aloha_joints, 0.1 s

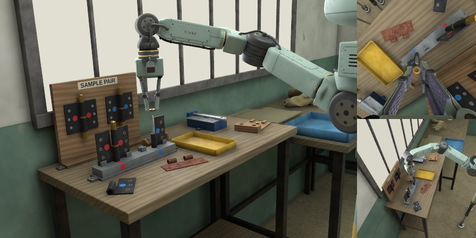R joints -1 114 -86 68 -69 102 -84, 689 366 168, 0 0 -100, 39 92 0, 17. Torso joints 608. Base. Camera -300 841 390, 84 -49 -24, -51 -86 -4
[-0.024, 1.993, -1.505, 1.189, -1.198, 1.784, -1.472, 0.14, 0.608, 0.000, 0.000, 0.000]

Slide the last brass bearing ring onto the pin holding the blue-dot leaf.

[-0.024, 1.989, -1.506, 1.204, -1.198, 1.776, -1.459, 0.00, 0.608, 0.000, 0.000, 0.000]
